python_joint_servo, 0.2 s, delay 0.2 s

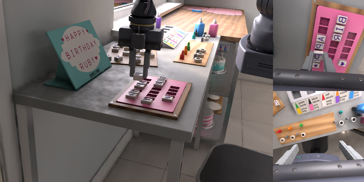R joints -27 13 4 105 -19 73 38, 365 -95 270, 0 0 -100, 0 -100 0, 110. L joints 54 30 6 88 -22 49 -110, 350 570 62, 0 0 -100, -96 -27 0, 25. Torso joints 491. Camera 16 1236 322, 42 -82 -39, -88 -48 6
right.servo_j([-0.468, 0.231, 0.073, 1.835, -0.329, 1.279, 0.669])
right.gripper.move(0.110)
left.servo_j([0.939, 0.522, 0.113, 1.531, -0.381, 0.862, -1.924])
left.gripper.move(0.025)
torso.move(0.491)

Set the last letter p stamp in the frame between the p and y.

left.servo_j([0.971, 0.555, 0.126, 1.517, -0.401, 0.832, -2.027])
left.gripper.move(0.016)
